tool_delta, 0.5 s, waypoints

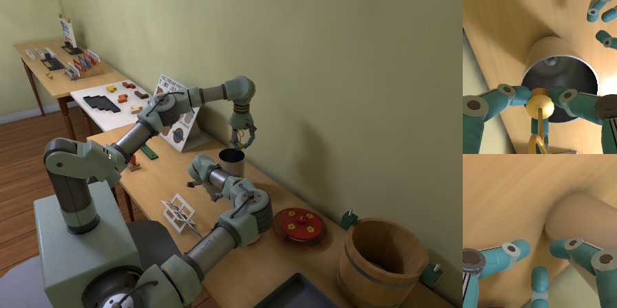R -14 786 916, 27 82 50, 39 -57 72, 24, tips 0 -20 147, 17 10 147, -17 10 146. L 49 647 1030, 0 100 0, -54 0 -84, 23, tips 0 19 146, 16 -10 146, -17 -10 146. Base. Camera 869, 1 56 83, 100 -2 0

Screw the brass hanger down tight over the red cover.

R500501501500500500501t500500500i500500500m500500500 L499499501500500500486t500497499i496502498m504503498 B507472403
